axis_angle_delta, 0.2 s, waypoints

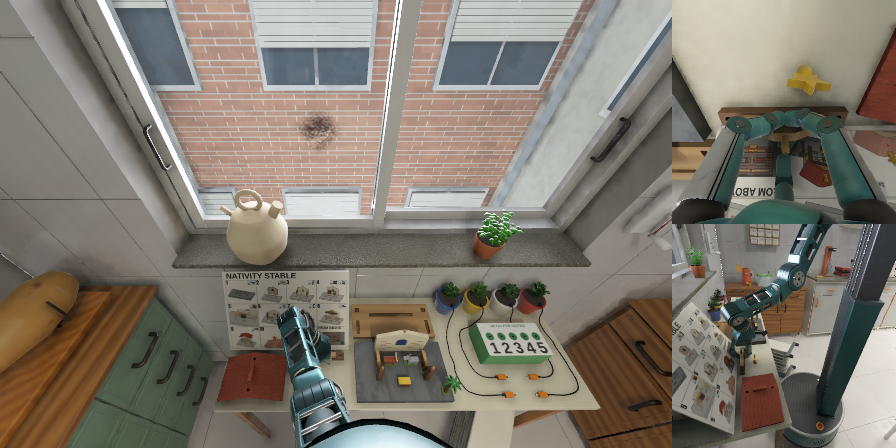R 368 225 38, 9 4 -99, 8 100 5, 6, tips 0 -6 151, 6 3 150, -19 11 152. Base. Head 25 43. Camera 105 36 949, 66 31 -68, 42 -91 0

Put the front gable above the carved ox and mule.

position: 0.0 0.0 1.4; gripper: 2.4; thumb: 0.0 2.4 -1.7; index: -2.7 -1.6 -2.4; middle: 3.4 -2.0 -2.6
base: 0.0 0.0 0.0
